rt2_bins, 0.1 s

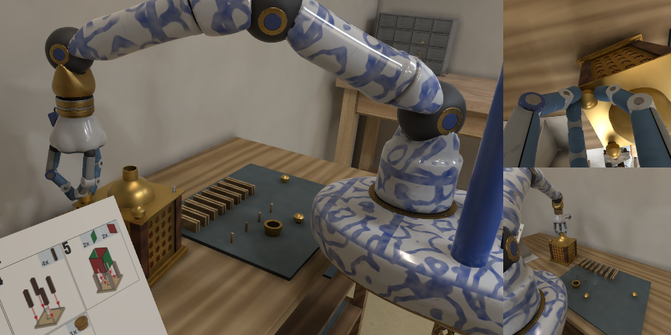R 562 345 166, 0 0 -100, -69 -73 0, 18, tips 0 -16 146, 15 10 146, -11 -13 138. Base. Camera -58 820 542, 46 -80 -39, -85 -52 6

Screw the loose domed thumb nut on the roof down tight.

0 128 128 128 128 128 128 220 128 127 128 128 128 128 127 128 128 128 128 128
